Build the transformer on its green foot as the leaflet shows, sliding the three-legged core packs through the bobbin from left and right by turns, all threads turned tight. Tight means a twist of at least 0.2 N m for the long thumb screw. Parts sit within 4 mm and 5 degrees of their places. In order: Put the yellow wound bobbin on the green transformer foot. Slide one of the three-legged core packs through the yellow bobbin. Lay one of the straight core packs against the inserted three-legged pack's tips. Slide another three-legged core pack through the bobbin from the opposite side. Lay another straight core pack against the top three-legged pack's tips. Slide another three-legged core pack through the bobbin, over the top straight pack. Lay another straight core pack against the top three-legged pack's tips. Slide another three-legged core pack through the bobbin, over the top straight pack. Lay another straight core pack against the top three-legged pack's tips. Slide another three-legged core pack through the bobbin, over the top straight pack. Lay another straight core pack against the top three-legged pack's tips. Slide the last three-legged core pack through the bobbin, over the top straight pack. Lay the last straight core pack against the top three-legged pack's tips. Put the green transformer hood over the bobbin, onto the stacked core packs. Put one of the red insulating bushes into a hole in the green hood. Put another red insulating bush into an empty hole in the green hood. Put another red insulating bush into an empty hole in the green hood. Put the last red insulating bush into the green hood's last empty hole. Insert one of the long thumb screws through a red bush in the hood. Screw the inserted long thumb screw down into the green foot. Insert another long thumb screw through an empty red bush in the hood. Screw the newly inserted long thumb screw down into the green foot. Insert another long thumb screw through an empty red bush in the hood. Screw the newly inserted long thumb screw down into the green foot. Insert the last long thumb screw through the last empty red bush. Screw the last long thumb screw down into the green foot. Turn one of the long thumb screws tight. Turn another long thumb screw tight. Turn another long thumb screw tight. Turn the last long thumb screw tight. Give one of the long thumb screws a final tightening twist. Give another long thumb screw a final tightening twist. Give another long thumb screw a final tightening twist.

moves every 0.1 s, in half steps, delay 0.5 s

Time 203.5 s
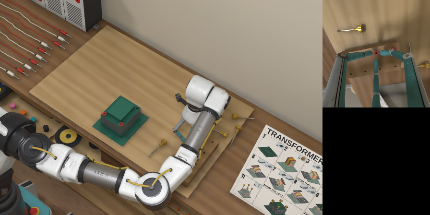C554 R547867483500600500598500521025t500481700i517509699m483509699e510817404

R497498499t500503500i498499500m502499500
Rt500505500i496498500m504498500
Rt500505500m504498500
Rt500505500i496498500m504498500
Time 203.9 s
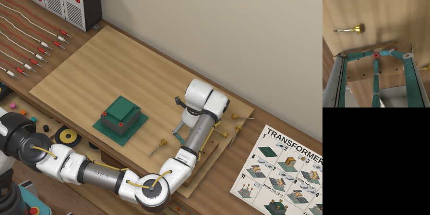C554 R547871483500600500598500521025t500481700i517509699m483509699e510818404

Rt500505500i496498500m504498500
Rt500505500m504498500
Rt500500499i496498500m504498500
Rt500503499i497498499m504498499
Rt500508497i492495496m508495496
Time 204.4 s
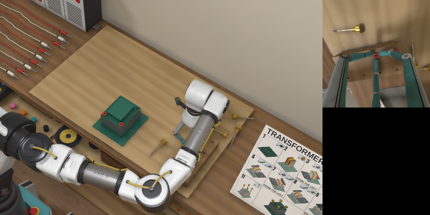C554 R547871483500600500598500521016t500486700i513507699m487507699e510818404

hold
Ri493496497
R498494501t500505499i493496498m507497498
R498486501t500506498i492496497m509496497
R498484501t500507498i491495497m510495497
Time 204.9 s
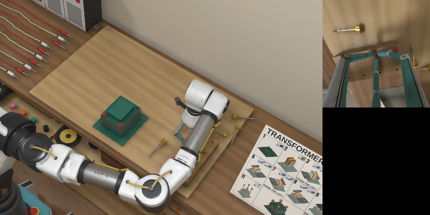C554 R547871483500600500598500521009t500490699i510505699m490505699e510818404

R496484501t500508497i489494496m511494495
R496490499
hold
hold
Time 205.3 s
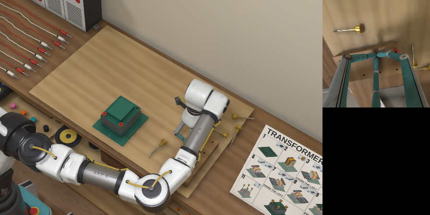C554 R548871483500600500598500521003t500493698i508504698m492504698e510818404

R497480499
R497462499t500506497i491495496m509495496
R496428501t500505498i492495497m508496497
R487404506500498500500i493496497
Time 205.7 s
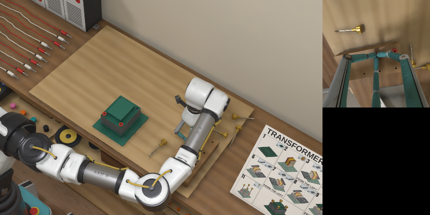C554 R547869483500600500598500521003t500493698i508504698m492504698e510818404

R460406526500492500500t500504499m507496497
R429430547500486500500i494496497e509472533
R403460564500480500500e509476533
R389480573500478500500i494497498
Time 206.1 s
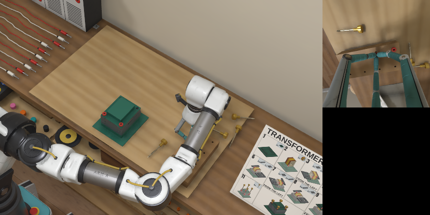C554 R548864483500600500598500521003t500493698i508504698m492504698e510816406

R384492575500476500500
R380496578501476502500
R380498578501476502500t500504499m506497498
R380498578501476502500
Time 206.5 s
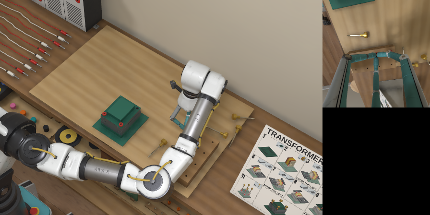C554 R538851490500600500596500528003t500493698i508504698m492504698e511811411

R382498577501476502500e508480569
R380496578501476502500i495497498
R380496578501476502500
R384502577500476500500
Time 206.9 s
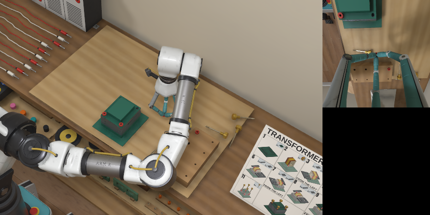C554 R518850503500600500591499541003t500493698i508504698m492504698e513809420

R399516565500480500500
R420528550500484500500e498496558
R451540529
R475540515501496502500
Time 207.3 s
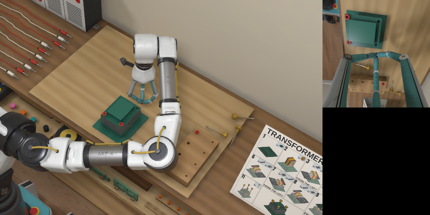C554 R498850517500600500584500554003t500493698i508504698m492504699e515805434

R492528503
R497514499
hold
hold
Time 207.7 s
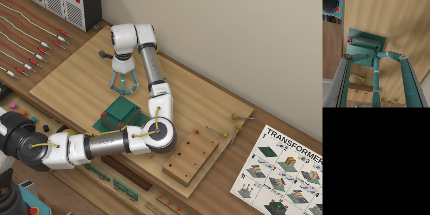C554 R483854526500600500578500562003t500493698i508504698m492504699e514803446

hold
hold
hold
hold
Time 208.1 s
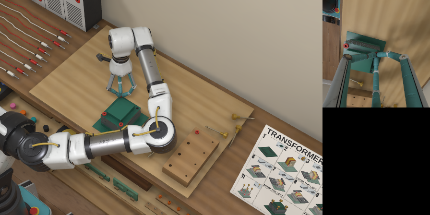C554 R483858527500600500578500563003t500493698i508504698m492504699e515805446

R498498501
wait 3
R497502499
R496508501
R496512501
R496514501
R497510499
R497508499t500503499
Rt500500499i498499499m502499499
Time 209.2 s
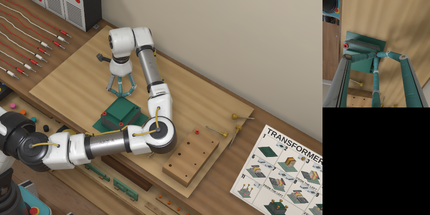C554 R483859527500600500578500563003t500493698i508504698m492504699e515805446

Rt500493500i504502500m496502500
Rt500489501i508504501m492505501
Rt500489502i509505502m491506502
hold
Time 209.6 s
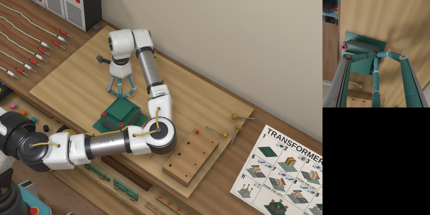C554 R483861527500600500578500563003t500493698i508504698m492504699e515806446

Rm498501500
hold
hold
R497484499
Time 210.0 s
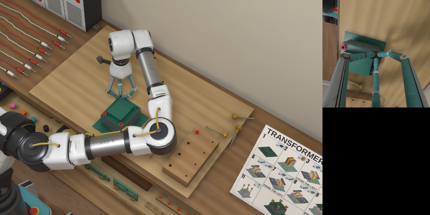C554 R483862527500600500578500563017t500485699i513507699m487507699e515806446

R501470497
R516456492501506497500
R537454484501516497500
R568466469500528500500
R593484456500538500500
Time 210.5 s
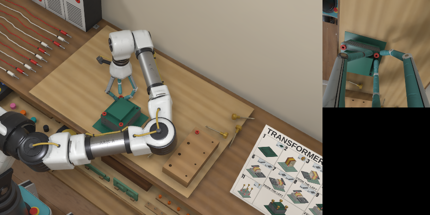C554 R483861527500600500578500563025t500481700i516509700m484509699e515806446

R610496451500542500500e501514428
R616500449500544500500e499512427
R616500449500546500500
R616500449499546498500
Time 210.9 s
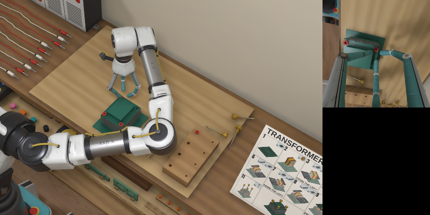C554 R489855525500600500583500556025t500481700i516509700m484509699e515805443

R616502449499546498500
R613502447499546498500
R615504447499546498500
R614508449499546498500
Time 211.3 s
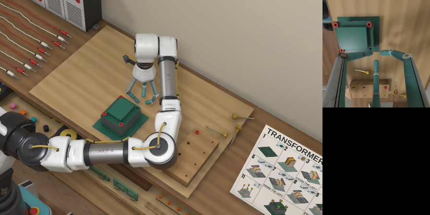C554 R509855516499600501594501533025t500481700i516509700m484509699e515807430

R614514449499544498500
R612520450499544498500e496504482
R601526454499540498500e499506490
R584530461499534498500
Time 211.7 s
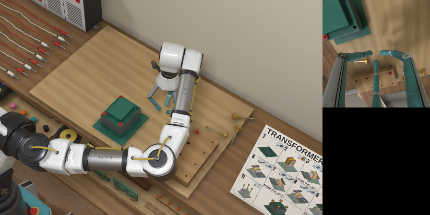C554 R529855507499600500600501506025t500481700i516509700m484509699e514810423

R553536476499522498500
R527532487
R507518496
R499506498
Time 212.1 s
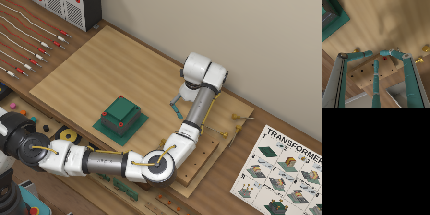C554 R549859499499600500598501479025t500481700i516509700m484509699e514811420

hold
hold
hold
R496504499
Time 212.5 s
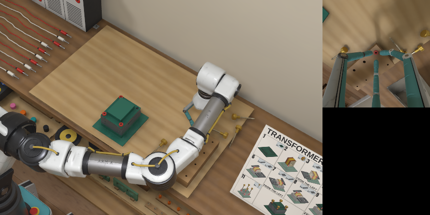C554 R557865495500600500595500470025t500481700i516509700m484509699e514813419

R494510500
R493520498500502500500
R494524500
R496524499
R496520499
R496512499
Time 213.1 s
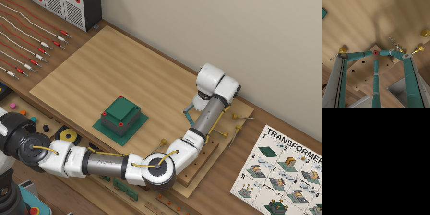C554 R557866495500600500595500470025t500481700i516509700m484509699e514813419

hold
hold
Rt500503500i497498500m502499500
Rt500505500i496497500m504498500
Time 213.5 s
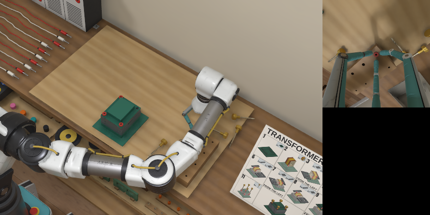C554 R556870495500600500595500469025t500481700i516509700m484509699e514815418

Rt500505500
Rt500505500i496497500m504498500
Rt500505500i496498500m504498500
Rt500505500i495498500m504498500
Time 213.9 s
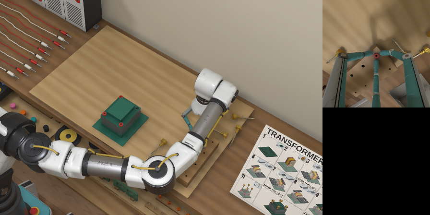C554 R556871495500600500595500469024t500482700i516509700m484509699e514815418

Rt500502499i498499499m501499499
Rt500505498i493496497m507496497
R498498501t500507497i491494496m509494496
R497490499t500506498
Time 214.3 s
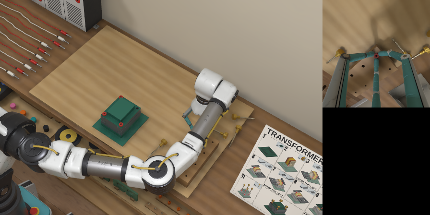C554 R556871495500600500595500469013t500488700i512506700m489507700e514815418

R498486501
R498486501t500504499i493497498m506497498
R496484501t500505498i492496497m508496497
Rt500507498i491495497m509495497
Rt500508497i489494496m510494496
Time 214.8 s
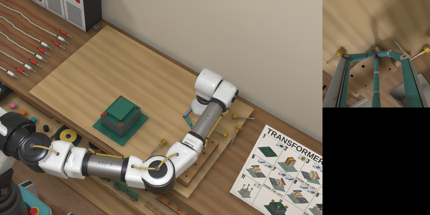C554 R556871495500600500595500469006t500492698i508505698m491505698e514815418

hold
Ri489494495
hold
R496494499
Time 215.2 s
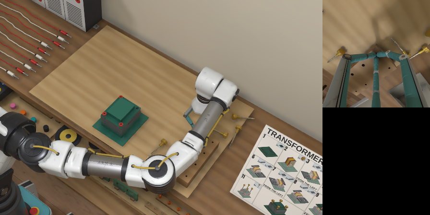C554 R556869495500600500595500469003t500493698i508504698m493504698e514814418

R494486500t500506498i491495496m508495497
R488476502499504498500t500505498i492496497
R462470513499510498500m507496497
R434468522500518500500t500504498i493497497m506496497
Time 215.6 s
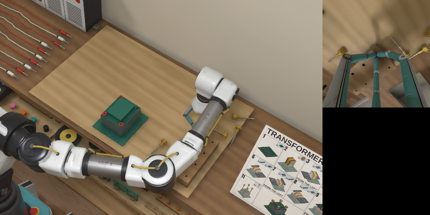C554 R556869495500600500595500469003t500493698i508504699m493504698e514814418

R406470534500526500500
R390472537500532500500t500504499m506497498e499488504
R383476541500534500500
R381474542501534502500
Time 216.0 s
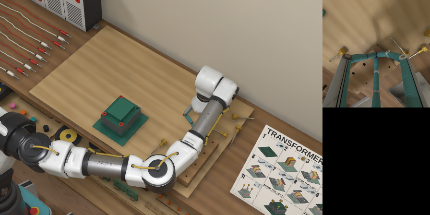C554 R555867495500600500595500468003t500493698i508504699m493504698e514814418

R380478540501534502500
R381476542501534502500i494497498m505497498
R379476541501534502500
R380476540501534502500e504482537
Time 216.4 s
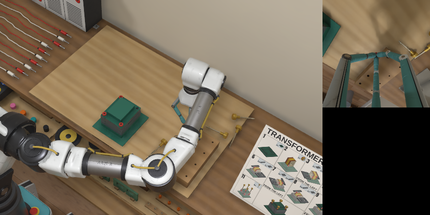C554 R540862501501600500589499454003t500493698i507504698m493504698e513812419

R390484537501532502500e503480539
R408492533500528500500
R435504522500518500500
R464514512
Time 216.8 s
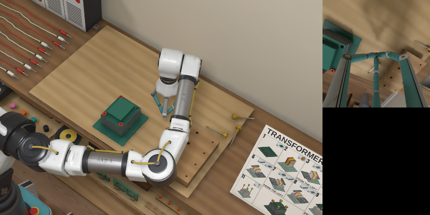C554 R519859508501600500577499437003t500493698i507504698m493504698e514810424

R486514503501504502500
hold
R497500499
hold
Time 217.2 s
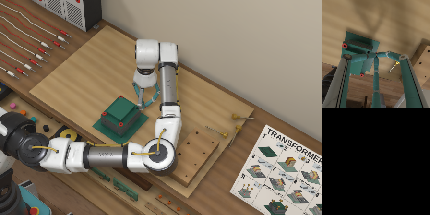C554 R502857515501600500565499424003t500493698i507504698m493504698e515806431

hold
R497502499
R497508499
R497510499500498500500
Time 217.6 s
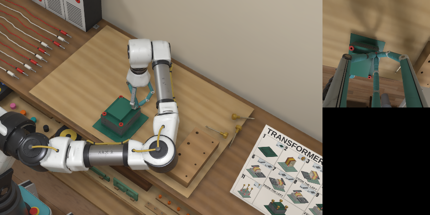C554 R499859516500600500562500422003t500493698i507504699m493504698e515807431

R497510499
R496508499
R496508499t500503499i495497498
Rt500500499i498499499m502499499
R498502501t500494500i504502500m496502500
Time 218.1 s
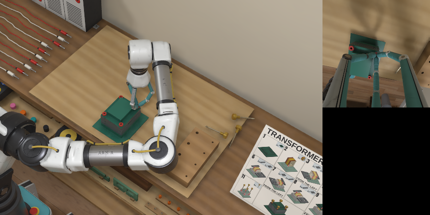C554 R499860516500600500562500422003t500493698i507504699m493504698e515808430

Rt500489501i508505501m492505501
Rt500489502i509505502m491505502
Rm493504501
Rt500499500m498501500
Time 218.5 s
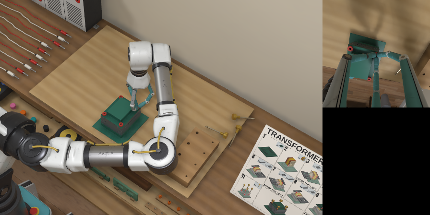C554 R499861516500600500563500422003t500493698i507504698m493504698e515808430

hold
hold
R497484499t500494500i505503499m495503500
R497470499500502500500t500491501i508504500m493504501
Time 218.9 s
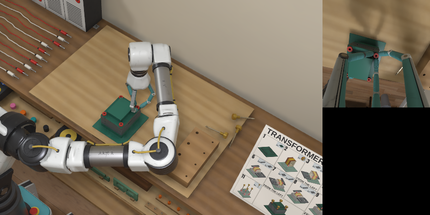C554 R499862516500600500563500422023t500482699i515509700m485509699e515808430

R504460492498512501500m494504500
R513462483498526501500t500497500m497502500
R525480468497546503500i501501500
R536500456497562503500
R542516450494572502500e495514447
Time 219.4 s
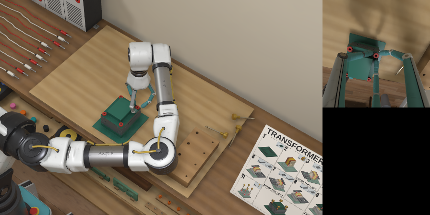C554 R499861516500600500563500422031t500478699i519511699m481511699e515808430

R546522449494576502500
R544524449494576500500
R544524449494576500500
R544524449494576500500
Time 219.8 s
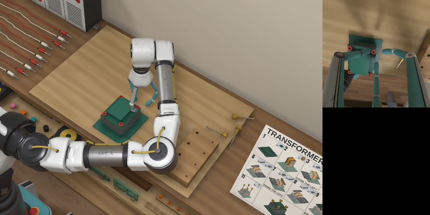C554 R502856512499600499548500412041t500473699i524513700m477514699e514808427

R546524449494576500500
R546524449491576499500
R544524449491576499500
R539524453491570499500e491510465
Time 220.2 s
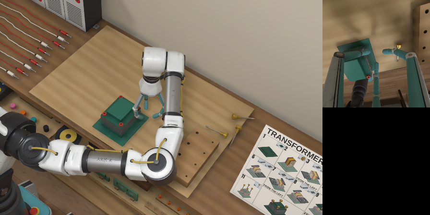C554 R510860503497600497505497400041t500473699i524514700m477514699e513811418

R533526460493560498500
R523526473495540497500
R510528486497522499500
R503520495
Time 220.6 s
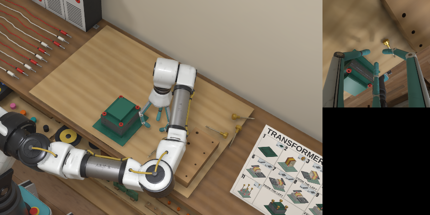C554 R518865494495600495460493409041t500473699i524514700m477514699e512814411

hold
hold
hold
R496506501
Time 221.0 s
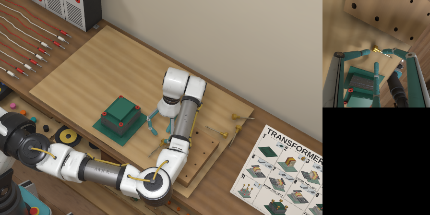C554 R524870488493600493432490427041t500473699i524514700m477514699e510816407

R496516501501498497500
R496528501
R496534501501498497500
R496534501
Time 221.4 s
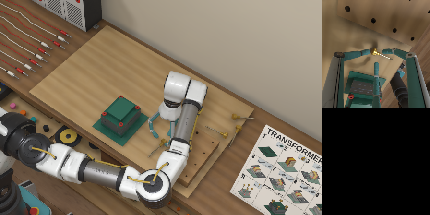C554 R524872487493599493431490429041t500473699i524514700m477514699e510816407

R498528501
R497516499
hold
hold
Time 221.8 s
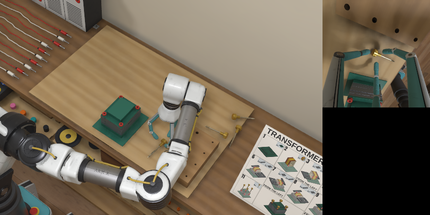C554 R524876487494600493431491428041t500473699i524514700m477514699e510817406

Rt500503500i497498500m502498500
Rt500508500i492496500m507496500
Rt500512500i489494500m510494500
Rt500512500i489494500m510494500
